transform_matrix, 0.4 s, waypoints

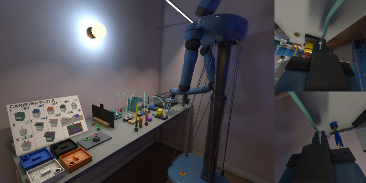R 273 -366 857, 3 -64 -77, 99 -6 8, 10. L 331 61 868, -6 60 -80, -98 -17 -5, 10. Base. Camera -294 1345 1294, 63 -76 -17, -77 -64 3
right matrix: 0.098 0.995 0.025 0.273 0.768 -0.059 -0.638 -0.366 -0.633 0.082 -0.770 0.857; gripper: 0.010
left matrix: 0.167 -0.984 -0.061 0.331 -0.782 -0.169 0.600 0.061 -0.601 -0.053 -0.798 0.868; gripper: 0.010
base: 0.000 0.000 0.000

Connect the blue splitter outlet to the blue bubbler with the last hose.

right matrix: 0.286 0.947 0.147 0.284 0.923 -0.231 -0.308 -0.275 -0.258 0.224 -0.940 0.904; gripper: 0.000
left matrix: 0.368 -0.928 0.057 0.403 -0.900 -0.340 0.273 0.062 -0.234 -0.151 -0.960 0.958; gripper: 0.000
